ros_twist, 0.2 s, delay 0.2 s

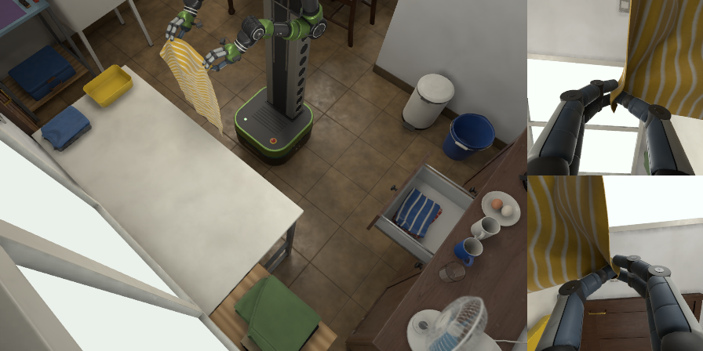R 516 -105 718, 96 26 0, 0 0 100, 0, tips 0 -4 142, 12 5 144, -12 6 145. L 515 117 717, 97 -25 -1, -1 0 -100, 0, tips 0 3 141, 12 -4 144, -12 -6 145. Base. Camera 1070 992 1827, -29 -31 -91, -68 73 -3

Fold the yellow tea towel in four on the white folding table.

right_twist: {linear: {x: -0.003, y: 0.000, z: -0.013}, angular: {x: -0.01, y: 0.05, z: 0.00}}
right_gripper: {position: 0.000}
right_thumb: {thumb_x: 0.000, thumb_y: 0.000, thumb_z: 0.000}
right_index: {index_x: 0.000, index_y: 0.000, index_z: 0.000}
right_middle: {middle_x: 0.000, middle_y: 0.000, middle_z: 0.000}
left_twist: {linear: {x: -0.003, y: 0.000, z: -0.012}, angular: {x: 0.01, y: 0.04, z: 0.00}}
left_gripper: {position: 0.000}
left_thumb: {thumb_x: 0.000, thumb_y: 0.000, thumb_z: 0.000}
left_index: {index_x: 0.000, index_y: 0.000, index_z: 0.000}
left_middle: {middle_x: 0.000, middle_y: 0.000, middle_z: 0.000}
cmd_vel: {linear: {x: 0.000, y: 0.000}, angular: {z: 0.00}}
